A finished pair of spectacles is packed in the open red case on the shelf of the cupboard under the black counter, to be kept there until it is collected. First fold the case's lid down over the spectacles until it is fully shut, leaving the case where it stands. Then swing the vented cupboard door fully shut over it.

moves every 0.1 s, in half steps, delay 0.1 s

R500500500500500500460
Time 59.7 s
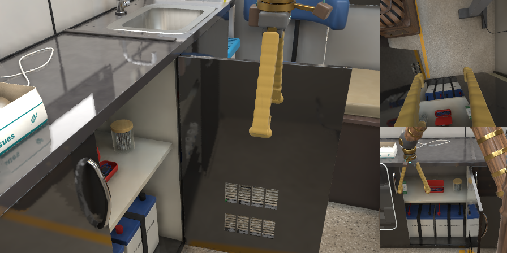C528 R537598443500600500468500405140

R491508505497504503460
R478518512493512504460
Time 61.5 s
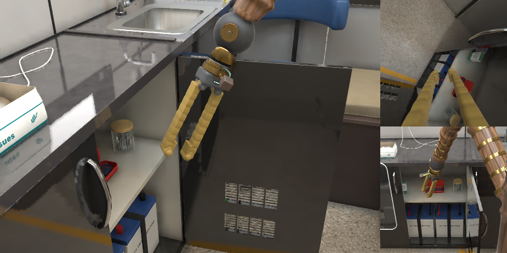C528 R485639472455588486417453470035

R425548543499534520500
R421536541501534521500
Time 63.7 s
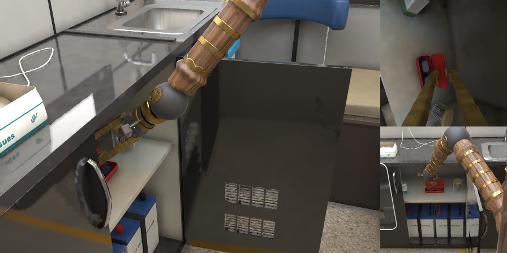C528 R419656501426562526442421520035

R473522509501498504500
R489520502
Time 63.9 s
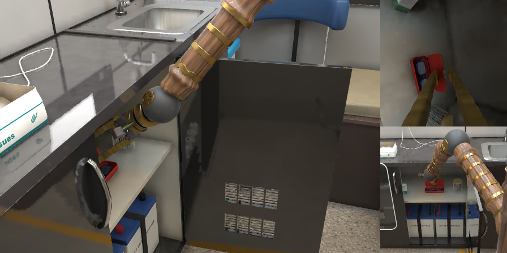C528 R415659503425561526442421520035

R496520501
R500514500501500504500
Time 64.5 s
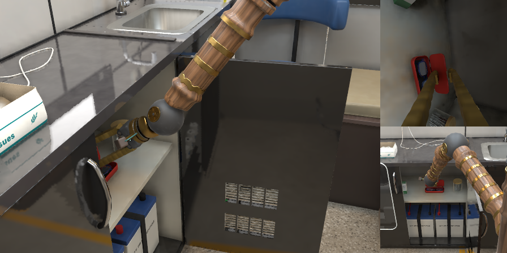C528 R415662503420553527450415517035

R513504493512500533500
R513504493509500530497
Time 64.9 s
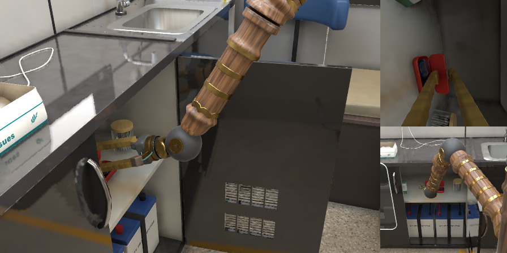C528 R418662502410532530470405511035

R523504492497500491500
R523506492494502481500
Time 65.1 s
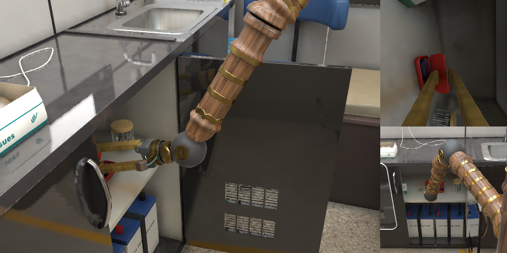C528 R419662501409530530472405509033

R521508494492502477500
R519498494492500480500
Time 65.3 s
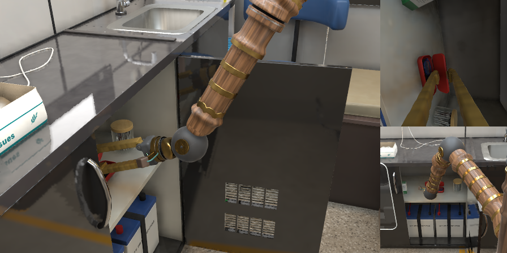C528 R422663501412537530465407512034

R514484495495500483500
R514468495495500486500
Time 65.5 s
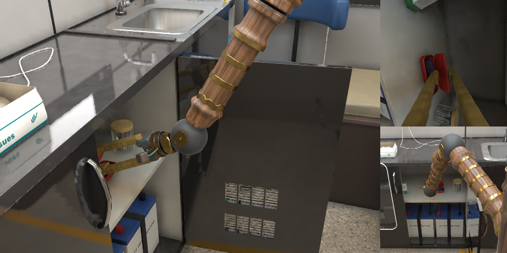C528 R424662500415543529459410514034

R516454493495500488500
R513444496497500491500
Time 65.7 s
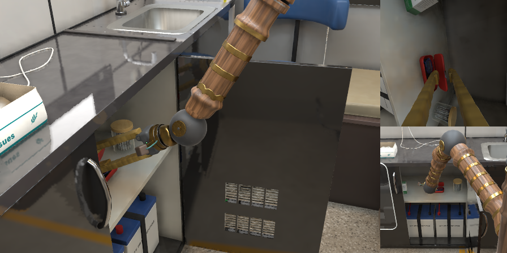C528 R425658500417547528455412515034

R504444499
R487450504
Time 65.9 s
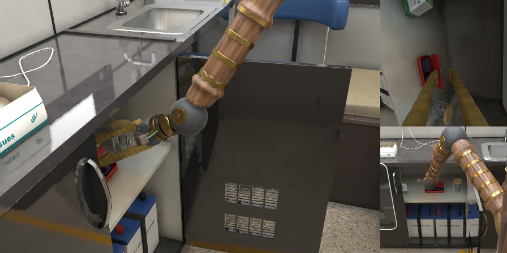C528 R426652499418549528453413516034

R470462512
R456480517
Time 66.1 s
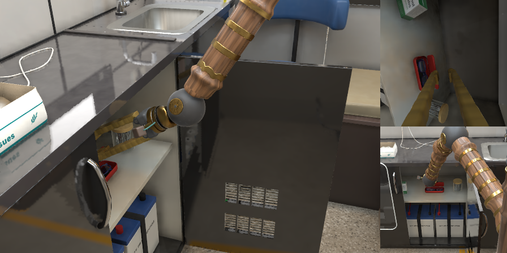C528 R425648500418550528453413516034

R451500518
R461514514
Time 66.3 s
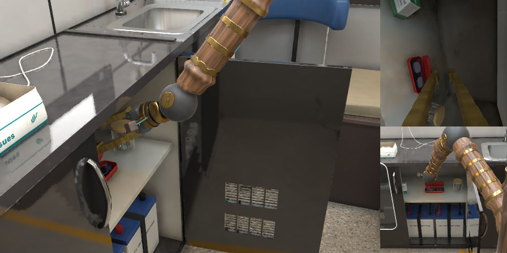C528 R419646501418550528452414516034

R478518509
R499516501
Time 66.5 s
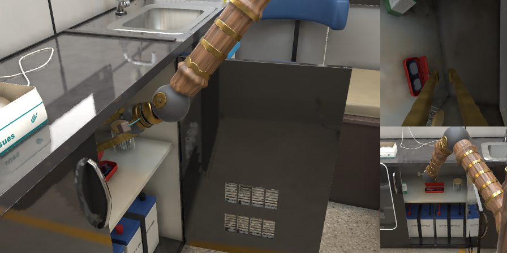C528 R416648503418550528452414516034

R514514495
R526514490
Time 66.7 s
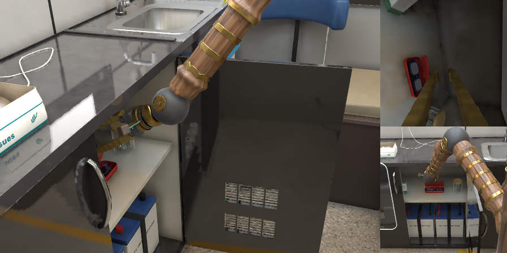C528 R416650503418550528452413516034

R529516490
R529520490
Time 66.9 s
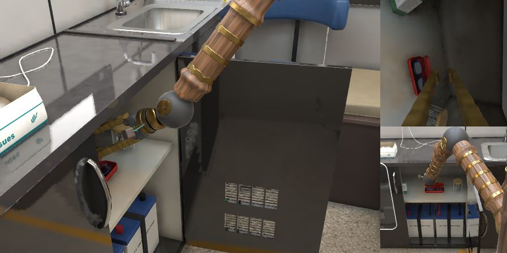C528 R419651502418550528453413516034

R526524492
R523530492
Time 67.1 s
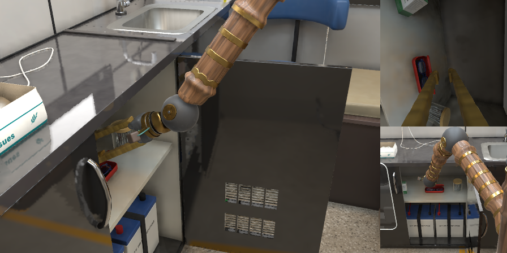C528 R422654501418550528453413516034

R519532494
R514530495
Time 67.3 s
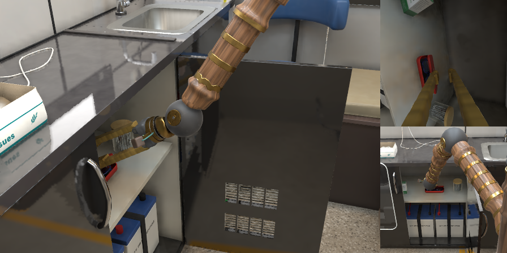C528 R424657500418550528453413516034

R509528497
R504522499
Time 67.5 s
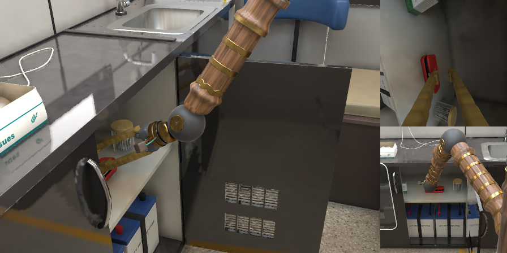C528 R426660499418550528453413516034

R501514499
R500500500
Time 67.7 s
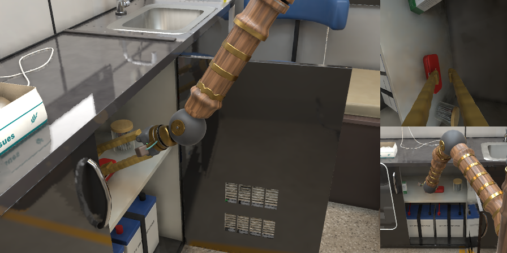C528 R426663499418550528453413516034

R500488500
R504472499
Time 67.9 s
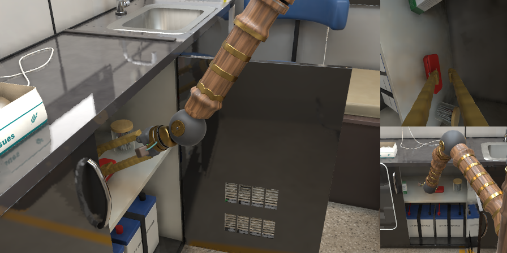C528 R426662499418550528453413516034

R510458496
R517454492
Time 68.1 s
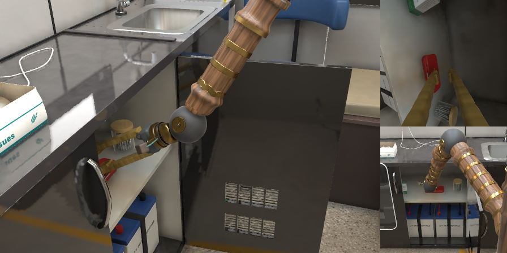C528 R427659499418550528453413516034

R524456491
R523468492
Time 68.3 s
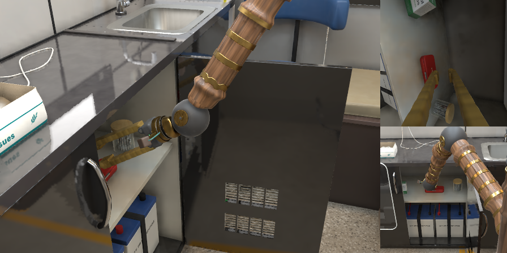C528 R429654498418550528453413516034

R511484498
hold
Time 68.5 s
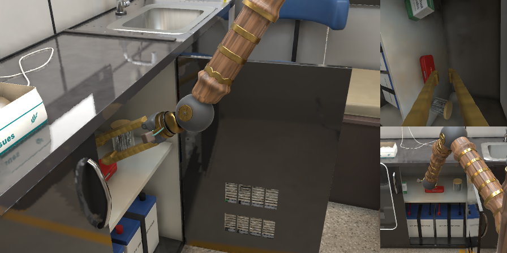C528 R431651498418550528453413516034

hold
R504498499
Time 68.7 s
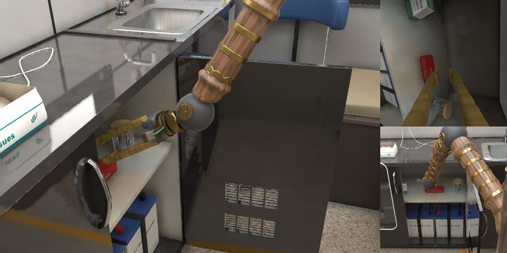C528 R431651498418550528453413516034

R523488495499498496500
R546474493495496491500
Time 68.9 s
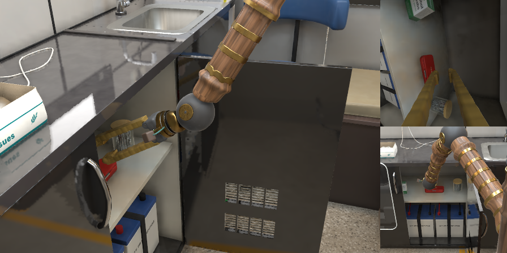C528 R432651497418550528452414516034

R569458495493494487500
R584448499495494486500
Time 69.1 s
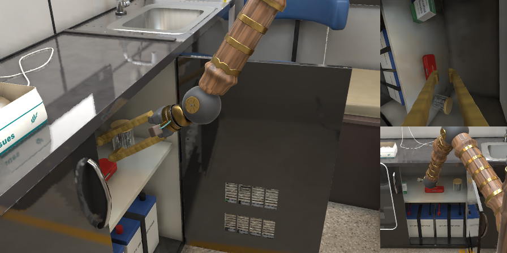C528 R437647497419553525449415517034

R589442502493494484500
R592438505491494484500
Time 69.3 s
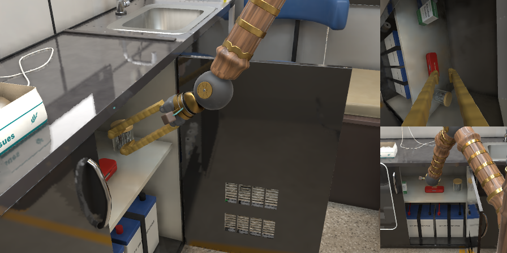C528 R447642497421557522445418517034

R592434510491496484500
R589434516492496486500
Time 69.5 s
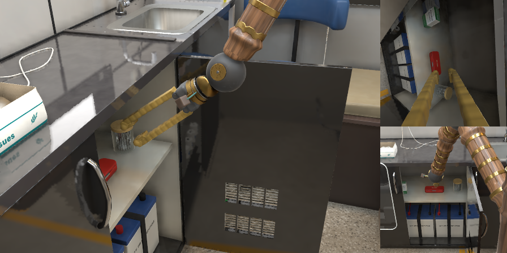C528 R457635497424562518441421518034

R586434521492498486500
R585432524492498486500
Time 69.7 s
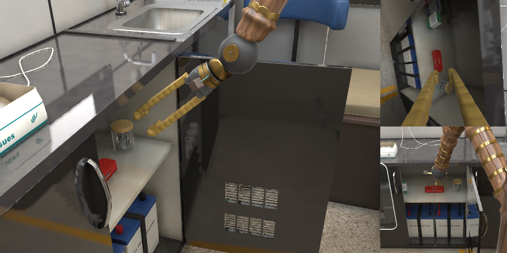C528 R466628499426565516437425519034

R585430527492498488500
R584432531492500488500
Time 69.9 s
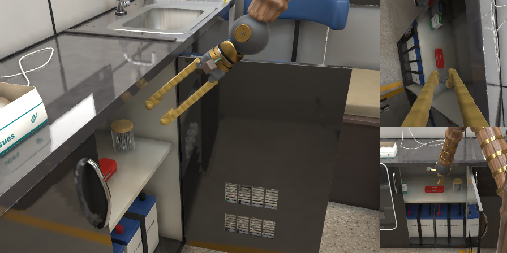C528 R475621502429569513434428521034

R582434535492500488500
R581434537492500488500
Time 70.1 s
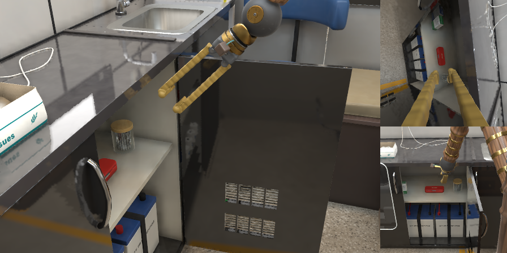C528 R484614505431572511432431523034

R582436541493500490500
R585438544492502491500
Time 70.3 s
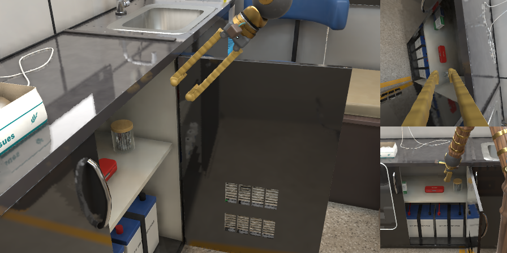C528 R492607509433574509429434524034

R586442545492502491500
R585444547493502490500
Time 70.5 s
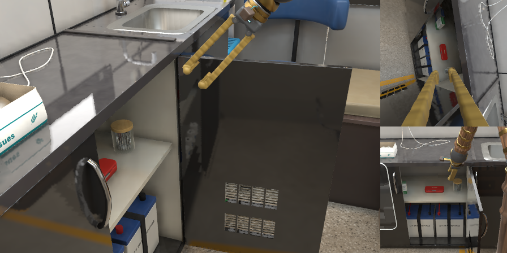C528 R501600513435576507428436527034

R585448550493502490500
R586454554493504490500
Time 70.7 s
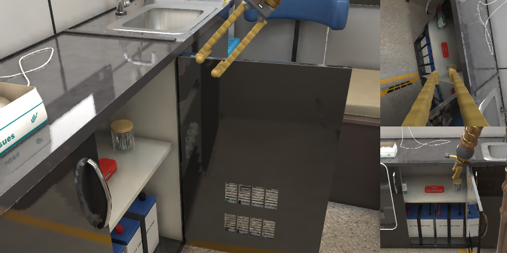C528 R510594518438578505426439529034

R590462555492504488500
R594470557492506488500
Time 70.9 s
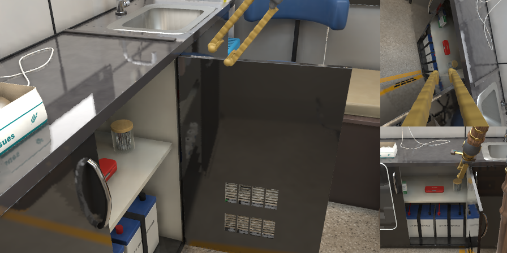C528 R519589524440580504425442531034

R597480557492506488500
R600492557493506487500
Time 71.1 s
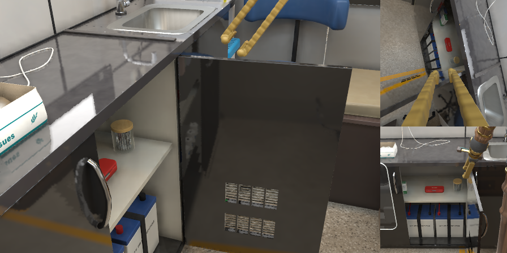C528 R529585529443582502423446535034

R601504556492506486500
R604518550493506484500
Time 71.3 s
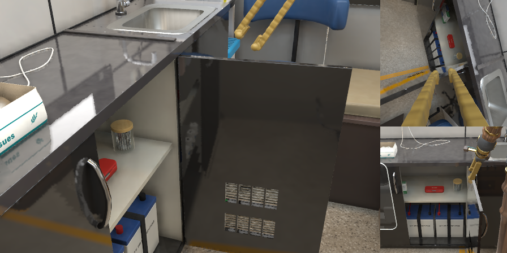C528 R539584535447585501422450537034

R603538543492506480500
R598552534491504478500
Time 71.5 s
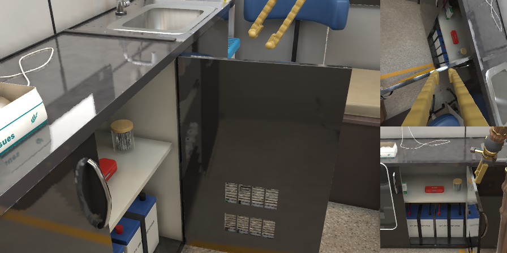C528 R550585540451587500420455540034

R593568523491504476500
R583578510491502473500
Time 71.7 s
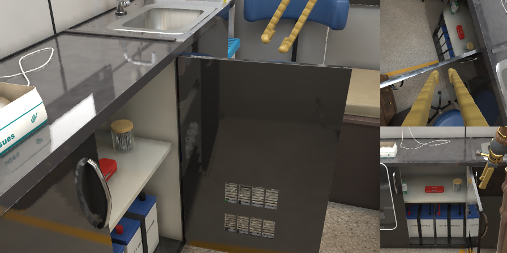C528 R560591543458591497418463543034

R572584501491500473500
R560580494490500474500
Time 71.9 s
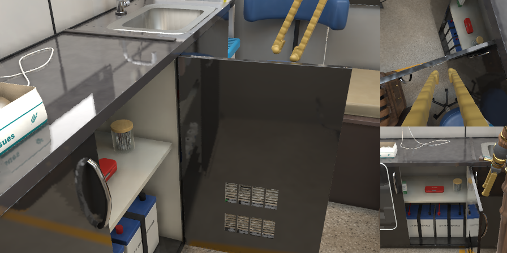C528 R568600544467594494415472544034

R544564492491500478500
R529544492495498486500
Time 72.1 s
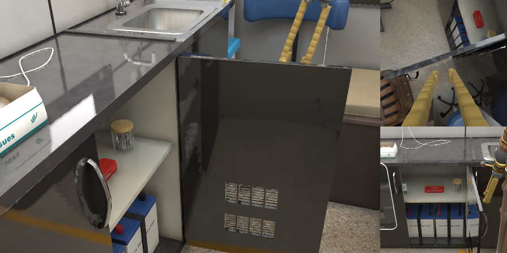C528 R574608543474596490413481545034

R514522495497498491500
hold
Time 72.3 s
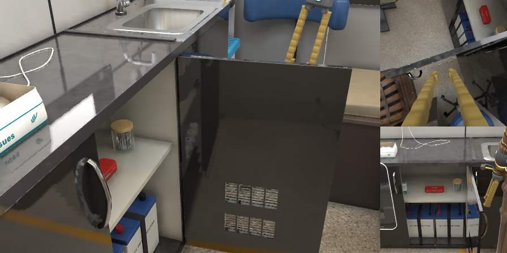C528 R577612542479597489412486545034

R500500500
hold
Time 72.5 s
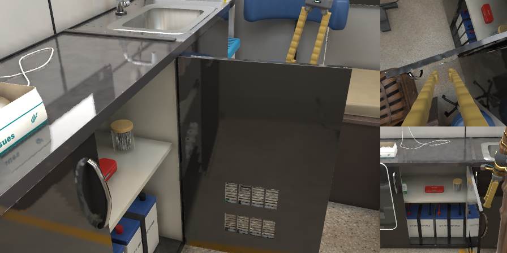C528 R577612542480597489412487545034

R499500499
R495500483500498500500
R491500467500494500500
